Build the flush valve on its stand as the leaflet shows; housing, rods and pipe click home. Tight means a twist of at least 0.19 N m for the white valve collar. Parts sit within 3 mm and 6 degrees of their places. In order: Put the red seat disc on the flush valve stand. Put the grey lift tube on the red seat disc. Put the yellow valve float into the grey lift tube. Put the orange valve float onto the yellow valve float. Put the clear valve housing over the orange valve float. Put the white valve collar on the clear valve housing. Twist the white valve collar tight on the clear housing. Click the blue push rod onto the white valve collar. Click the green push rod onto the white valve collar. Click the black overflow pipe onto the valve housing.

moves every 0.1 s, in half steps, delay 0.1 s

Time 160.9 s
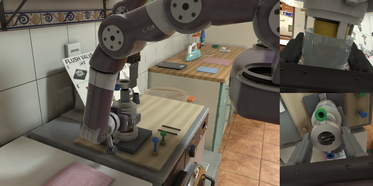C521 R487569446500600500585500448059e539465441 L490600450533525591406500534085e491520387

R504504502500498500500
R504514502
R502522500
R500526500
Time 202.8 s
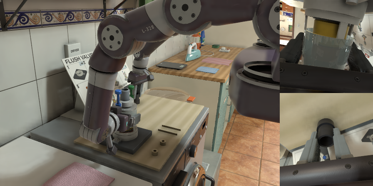C521 R496614534488599512432500427030e546519488 L490600450533525591406500534084e491520386

R500450486500498500500
R498434462500494500500
R496432438500490500500
R494430420498486500500
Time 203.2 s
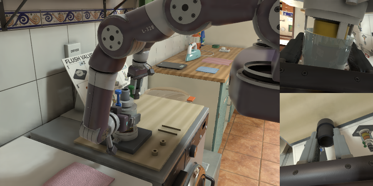C521 R495602527486598513435501424030e545502485 L490600450533525591406500534084e491520386

R494432412498484498500
R494432408498484498500
R492432408498482498500
R492432410498482498500
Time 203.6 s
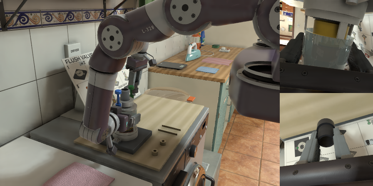C521 R493588509485598511444501417030e543483475 L490600450533525591406500534084e491520386

R492434410498482498500
R492434410496482498500
R492432410498480500500
R492432410498480500500
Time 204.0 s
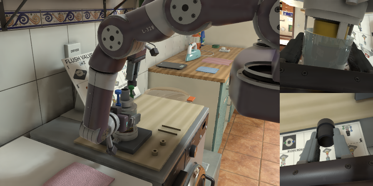C521 R491574491484598509455501411030e545468464 L490600450533525591406500534084e491520387

R494434410498480498500
R492434410498478498500
R492434410498478498500
R492442406498478500500
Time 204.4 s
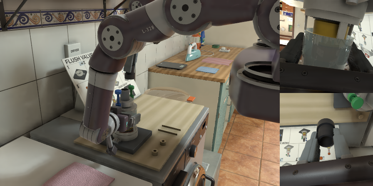C521 R489561472483598507469501405030e549457453 L490600450533525591406500534084e491520387

R492458402498476500500
R492490402498476498500
R492518410498478498500
R494532434498482500500
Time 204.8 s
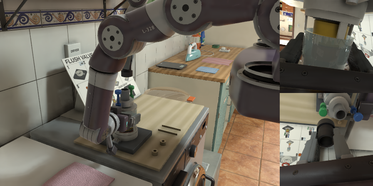C521 R487557452483598504485501401030e549455443 L490600450533525591406500534084e491520387

R498532460498488500500
R502520482
R502506494
hold
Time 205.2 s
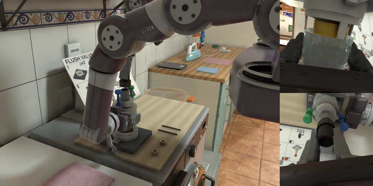C521 R487562447483598502490500400030e547457441 L490600450533525591406500534084e491520387

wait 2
R500500500
R500506500
R502514500
R502518500
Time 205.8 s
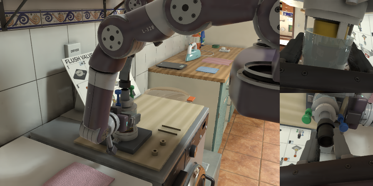C521 R487563446483599502490500400030e546458441 L490600450533525591406500534084e491520387

R502518500
R502520500
R502520500
R502520500
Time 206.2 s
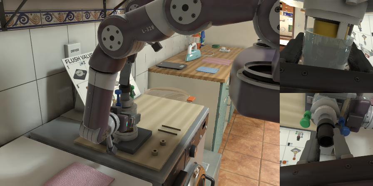C521 R487568446483599502490500401030e544461441 L490600450533525591406500534084e491520387

R502518500
R502518500
R504526500
hold
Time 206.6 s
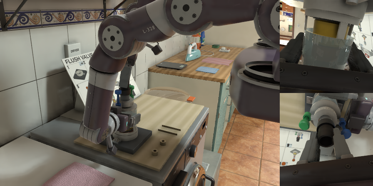C521 R487569447483598502490501400030e544462441 L490600450533525591406500534084e491521387

hold
hold
R504516500
R504506500
R504498500
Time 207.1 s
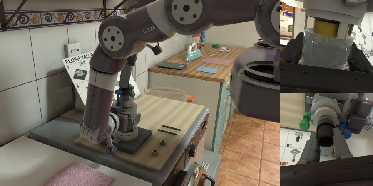C521 R487569447482598502490500400030e544462441 L490600450533525591406500534084e491521387

R502490500
R502488500
hold
hold
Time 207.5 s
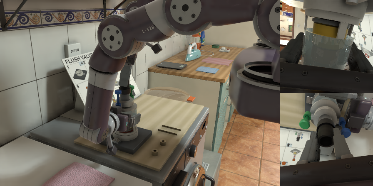C521 R487568447483599502490500400030e544461441 L490600450533525591406500534084e491520387

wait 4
R504498502
hold
hold
hold
R502504500
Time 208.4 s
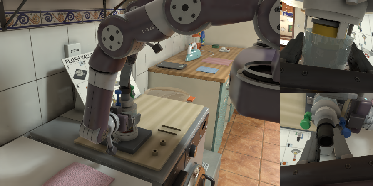C521 R487568447483599502490500401030e545461441 L490600450533525591406500534084e491520387

R502508500500500500512
R502506500
hold
hold
